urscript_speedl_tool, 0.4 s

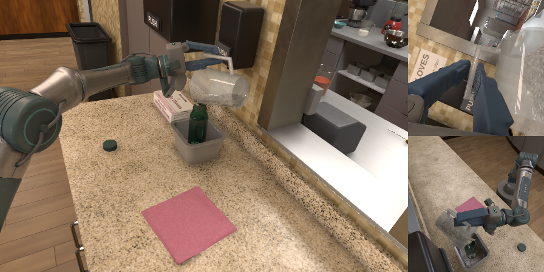R 70 287 826, 97 -20 13, 20 98 -2, 13. Camera 668, 5 57 82, 100 -9 0

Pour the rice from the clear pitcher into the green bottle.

speedl(in_tool([-0.047, 0.013, 0.043, -0.37, 0.03, -0.38]), a=5)
rq_move(255)
